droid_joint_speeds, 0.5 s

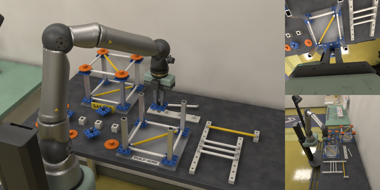R joints -6 9 -52 107 8 67 -41, 364 -276 276, 0 -1 -100, -12 -99 1, 15. Torso joints 530. Base. Camera -714 -633 1032, 78 31 -54, 36 -93 -2

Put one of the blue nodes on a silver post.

[0.28, 0.16, -0.12, 0.00, 0.17, -0.08, -0.50, 1.00, 0.001, 0.000, 0.000, 0.000]
